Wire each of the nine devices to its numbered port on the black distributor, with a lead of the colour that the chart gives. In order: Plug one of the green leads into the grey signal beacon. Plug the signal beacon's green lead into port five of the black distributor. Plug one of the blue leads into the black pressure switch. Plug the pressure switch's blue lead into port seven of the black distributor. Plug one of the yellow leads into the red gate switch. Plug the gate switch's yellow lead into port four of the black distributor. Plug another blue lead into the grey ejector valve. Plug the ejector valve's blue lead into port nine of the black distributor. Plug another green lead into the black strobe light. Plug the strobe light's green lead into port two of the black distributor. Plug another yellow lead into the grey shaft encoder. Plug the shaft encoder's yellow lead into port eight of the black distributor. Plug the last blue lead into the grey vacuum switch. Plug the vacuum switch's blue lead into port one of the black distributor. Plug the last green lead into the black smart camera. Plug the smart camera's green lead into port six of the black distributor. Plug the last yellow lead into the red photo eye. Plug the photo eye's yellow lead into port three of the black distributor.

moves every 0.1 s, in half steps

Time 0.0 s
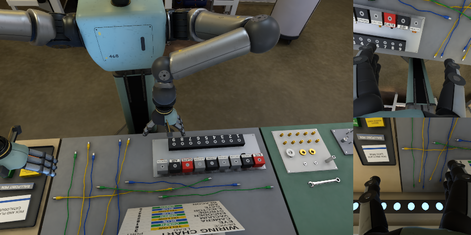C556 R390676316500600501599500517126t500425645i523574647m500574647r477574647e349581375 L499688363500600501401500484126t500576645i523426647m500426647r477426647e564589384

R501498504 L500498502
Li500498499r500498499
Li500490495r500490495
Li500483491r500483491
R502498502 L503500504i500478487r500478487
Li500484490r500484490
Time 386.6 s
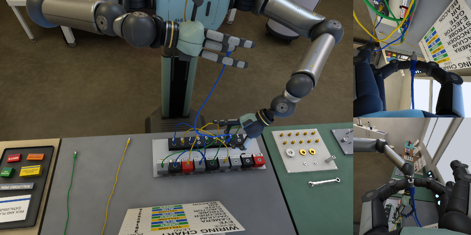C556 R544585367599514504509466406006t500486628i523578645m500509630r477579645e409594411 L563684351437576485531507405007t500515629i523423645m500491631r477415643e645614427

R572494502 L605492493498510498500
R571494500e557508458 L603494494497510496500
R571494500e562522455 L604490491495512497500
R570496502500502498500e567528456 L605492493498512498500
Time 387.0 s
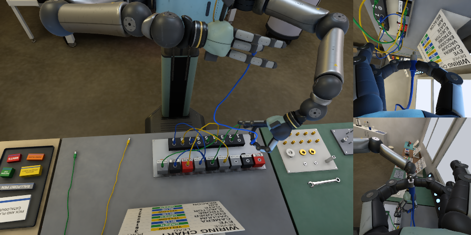C556 R560584366599514504509466406006t500486628i523578645m500509630r477579645e421594403 L586682350437577489523504403007t500515629i523423645m500491631r477415643e649610432

R566498503e562524463 L599496494498510498500i500499500m500516488
R560504504498500498500e554510473 L591502496498510498500m500515489
R547518511494498499500e541506481 L573516499498508498500
R534530516492500500500 L551536502498506498500m500516488
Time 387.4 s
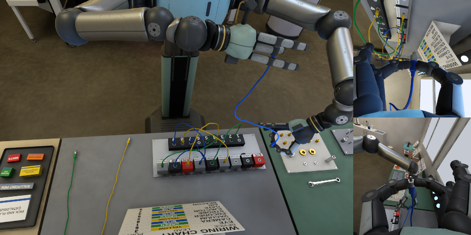C556 R573587367599514504509464407006t500486628i523578645m500509630r477579645e432597397 L605685349436577492517503401007t500515629i523422645m500491631r477415643e648607431

R519548523492498500500 L528562507i500501500m500515489
R507558525490498500500 L506580511
R499566527488496500500 L495588513500500498500m500515490
R496572531486496501500 L493592514
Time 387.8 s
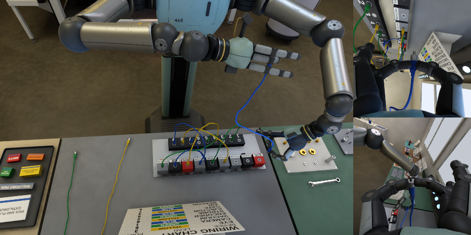C556 R575601372599515505511456411006t500486628i523578645m500509630r477579645e433603396 L607703350437577492515503401007t500515629i523423645m500491631r477415643e647614429

R494576532486496501500e486532503 L493594514
R494574532486496501500e491528504 L493594514t500491495i500499500m500516489
R494572532486494501500e490528502 L490590512t500489494m500518487
R494572532486494501500t500514491m500475479 L487586515t500488493m500521485
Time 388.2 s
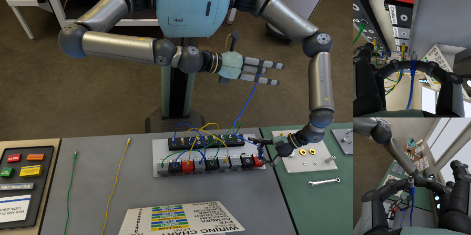C556 R574617379598516507515447416006t500486628i523578645m500509630r477579645e429610397 L606724353437577492515503401006t500515629i523422645m500491631r477415643e643626427

R489560529488496500500 L475564515t500486491m500523482
R485550527488496500500 L463546518t500486492i500501500m500522483
R481540528490498500500 L451530520t500488493m500520485
R479534527492498500500 L446516523t500492496i500502501m500515490r500497498
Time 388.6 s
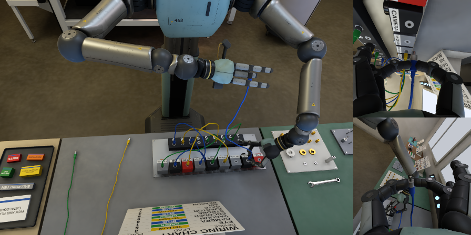C556 R571628384598517508516440421006t500486628i523578645m500509630r477579645e426615398 L597734357437577492515503401006t500515630i523423645m500491631r477415643e642633428

R479532527492496500500 L443510522i500501500
R480530524492496502500e482508510 L445512521r500496498
R489518515494498501500e493498504 L466506513i500499500m500514490
R495504505e500498500 L489500506
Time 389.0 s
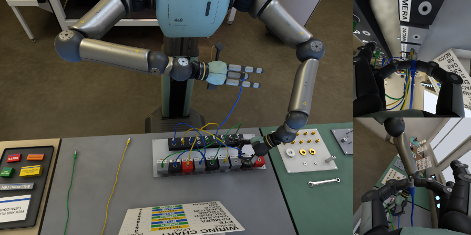C556 R568633388598517509518437425006t500486628i523578645m500509630r477579645e423617400 L588736360437577492515502401006t500515630i523423645m500491631r477413641e643635430

hold
hold
hold
hold
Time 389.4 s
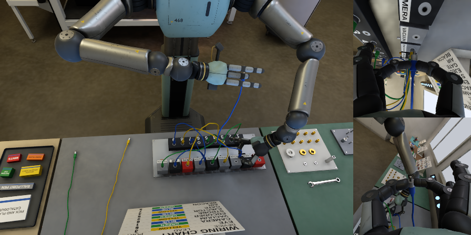C556 R568633388598518509518437425006t500486628i523578645m500509630r477579645e423617400 L588736360437577492516502401006t500515630i523422646m500491631r477412641e643635430

R496498503
R495498503
hold
hold
R498500502
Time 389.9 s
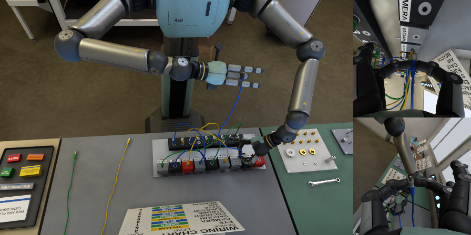C556 R568633388598518509518437425006t500486628i523578645m500509630r477579645e422617400 L588736360437577492516502401006t500515630i523422646m500491631r477412640e643635430

hold
L496506501499502504500
L498522500496502511500
L498530500495502513500
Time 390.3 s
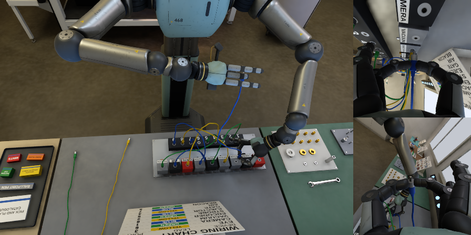C556 R568634388598518509518437425006t500486628i523578645m500509630r477579645e422617400 L588738359434575492515502401006t500515630i523422646m500491631r477412640e641637429

L498528500496502511500
L498520500497502507500
L498514502
L498510502
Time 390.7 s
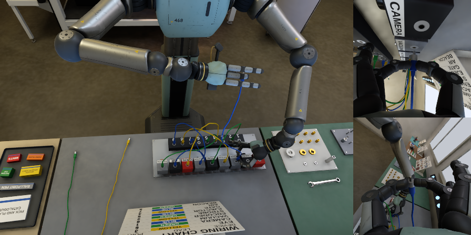C556 R568634388598518509518437425006t500486628i523578645m500509630r477579645e422617400 L588743359430571491513501401006t500515630i523422646m500491631r477412640e638642429

L498510502
L498510502
L501510504
L501514504t500491495m500515490r500501500
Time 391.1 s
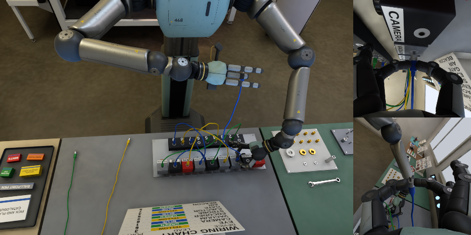C556 R568633388598518509518437425006t500486628i523578645m500509630r477579645e422617400 L588745359430570491513500401007t500515630i523422646m500491631r477412640e637643428

L501516504t500489493m500518487
L501520504t500487492m500520485r500501501
L501524506t500486491m500523483r500504502
L502522508t500484490m500525481
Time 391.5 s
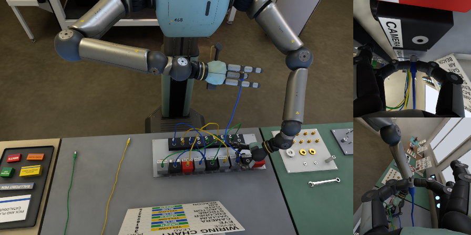C556 R568633388598518509518437425006t500486628i523578645m500509630r477579645e423617400 L588747359430570491513500401007t500515629i523422646m500491630r477413641e635645428

L501516506t500483489m500527479r500501501
Lr500502501
R500498500 Lt500482488m500527480
Lr500497498
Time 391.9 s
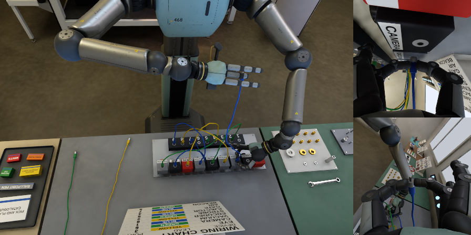C556 R568633388598517509518437425006t500486628i523578645m500509630r477579645e423617400 L588748359429570490513500401007t500515629i523422646m500491630r477418644e635645427

hold
hold
L499508506
L499504504
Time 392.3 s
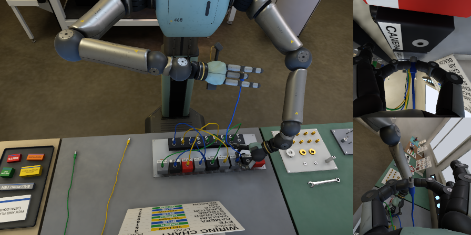C556 R568633388598517509518437425006t500486628i523578645m500509630r477579645e423617400 L588748359430570490513500401007t500515629i523422646m500491630r477414642e635645428

L498500502
L496496503
L496496503
hold
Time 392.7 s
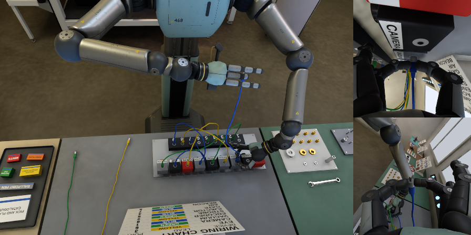C556 R568633388598518509518437425006t500486628i523578645m500509630r477579645e423617400 L588747359430571491513500401006t500515630i523422646m500491631r477413642e636644428

L496496501t500484488m500525481r500498499
Lt500483487m500527478
Lt500486491m500521485
Lt500495497m500508496r500501500
Lt500501500m500500501r500501501
Lm500499500
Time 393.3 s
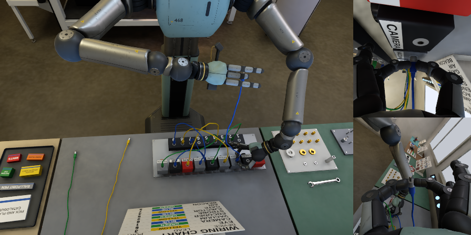C556 R568633388598518509518437425006t500486628i523578645m500509630r477579645e423617400 L588747359430571491513501401007t500515629i523422646m500491631r477413641e636644428

Lt500502500r500502501
Lt500502500m500499500r500501501
Lt500504500m500497500
Lt500506500i500492496m500491500r500494496
Lt500507500i500486492m500488499r500491493
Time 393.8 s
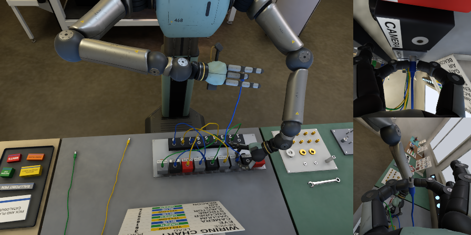C556 R568633388598518509518437425006t500486628i523578645m500509630r477579645e422617400 L588747359430571491513501401014t500519629i523421645m500487631r477413641e636644427

Lt500504499i500482489m500491499r500492494
Lt500501500i500484489m500496500r500490493
Li500488491r500491493
L503494504t500501500i500492494r500492494
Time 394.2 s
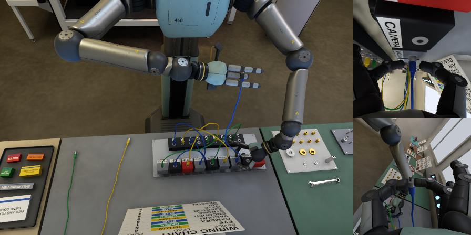C556 R568633388598518509518437425006t500486628i523578645m500509630r477579645e422617400 L588747359430571491513501401026t500522629i523403634m500479631r477402633e636644427

L518480507t500504500i500495496m500497500
L534462505
L543450500t500503500i500499499
L544444493
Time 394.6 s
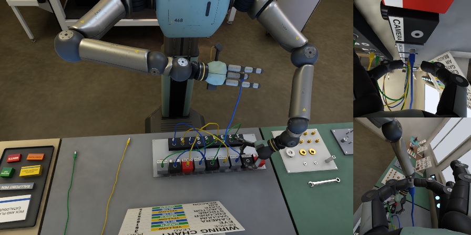C556 R568633388598518509518437425006t500486628i523578645m500509630r477579645e422617400 L594741359430571491513500401031t500525629i523398630m500476631r477399631e640640429

L542438483r500498498
R497502505498500498500 L538432474
R502514518487500495500 L533422473
R505528536473500489500 L528412478
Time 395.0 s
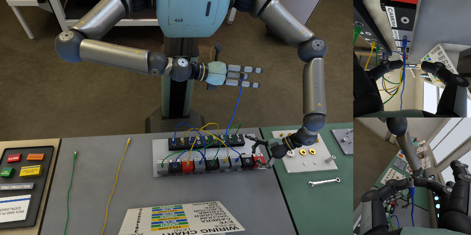C556 R568635389598516508517433427006t500486628i523578645m500509630r477579645e422619401 L603726354430571491513500401032t500526629i523397629m500476631r477399631e643631428

R509534545467500486500 L518406486
R509536545465500487500 L512400489
R509534543467500486500 L510400490
R508536541467500486500e509542504 L510398490e504442497
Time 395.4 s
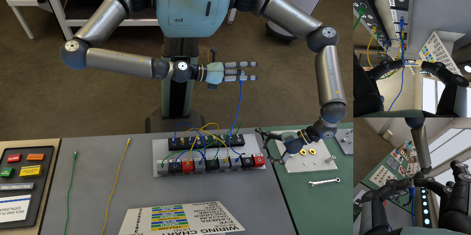C556 R571642398600508506510416447006t500486628i523578645m500509630r477579645e423628402 L607705350430571491514500401032t500526629i523397629m500476631r477399631e646620429

R508538541467500486500e513540504 L509404496e506442501
R508536541467500486500 L511412506504502499500
R509536543467500486500 L511426526506504499500
R508534541467500486500 L511444547507504496500
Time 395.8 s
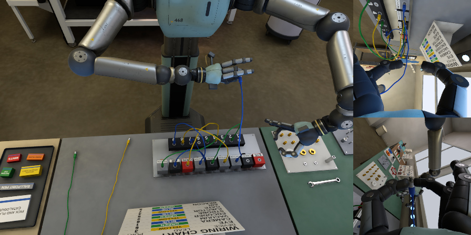C556 R573650406600499505501405469006t500486628i523578645m500509630r477579645e426637403 L610687351430571493512502401032t500526629i523397629m500476631r477399631e649608432

R511536543465500487500 L515466573511506494500
R512536540465500487500 L517478593513508493500
R511538536467500486500 L516486601513508493500
R511540536467500486500e526538507 L517490603515510493500
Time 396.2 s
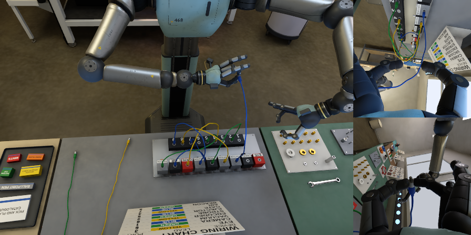C556 R576658415599490507491401494006t500486628i523578645m500509630r477579645e430648405 L614682369434575502509510401032t500526629i523397629m500476631r477399631e657603443

R513540534467500486500 L515492605515510493500
R514540530467500488500 L515492603515510493500
R515542525467500488500 L515492603517510493500
R517544525465500487500 L515494603517510493500
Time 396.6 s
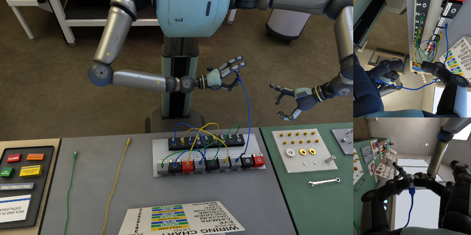C556 R579667421598483510481404519006t500486628i523578645m500509630r477579645e437655407 L618680392438577514503520402032t500526629i523397629m500476631r477399631e662601455

R519544523467500486500 L508502598515510493500
R520544520467500486500 L503514595515510493500
R520546518467500488500e546524503 L495526589514510491500
R521544514467500488500 L488536582514508491500e506508521
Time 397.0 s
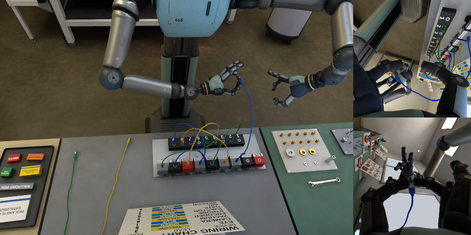C556 R584677426596476516472414543006t500486628i523578645m500509630r477579645e445662409 L619683412444579526498530405032t500526629i523397629m500476631r477399631e666603464

R521546514467500488500 L481546579514508491500e505510515
R521546514467500486500 L476552574513510491500e501510504
R524546516465500487500 L470550561513512493500e497510486
R524546516465502489500 L463540540509514494500
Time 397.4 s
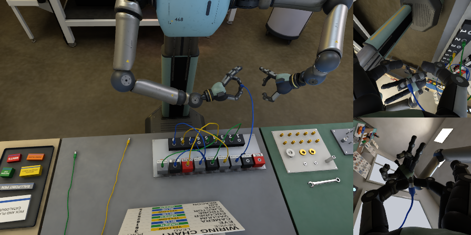C556 R589687429593471523463431563006t500486628i523578645m500509630r477579645e456667411 L615694428451578538493540409032t500526629i523397629m500476631r477399631e666605466

R519546513467502488500 L454528513505518495500
R515544511467500486500 L445516491502522498500
R510546508467500488500 L442512477500524500500
R507546507467500488500 L442510475500524500500
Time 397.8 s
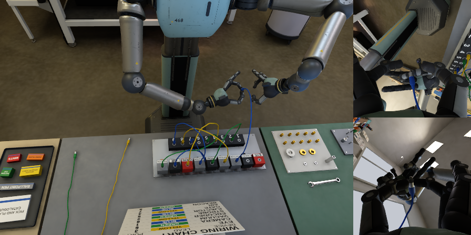C556 R593698431590469530458452577006t500486628i523578645m500509630r477579645e465672414 L605699427459578547480542412032t500526629i523397629m500476631r477399631e662605453

R503546505467500488500 L440510475500524500500
R499540504469500488500 L447510478498522500500
R498524502480500492500 L465506489498514500500
R498508502
